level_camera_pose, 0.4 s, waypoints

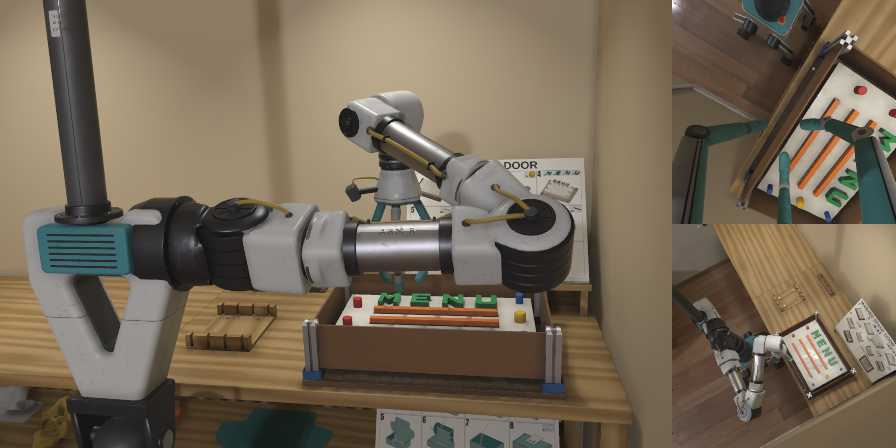R 94 386 1087, 1 100 1, 21 -1 98, 50, tips 0 -31 199, 27 16 200, -27 16 199. Base. Camera 609, -2 25 97, 100 6 0
R523597522501600501521499598050t500500500i500500500m500500500 B500500500

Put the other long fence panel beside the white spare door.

done
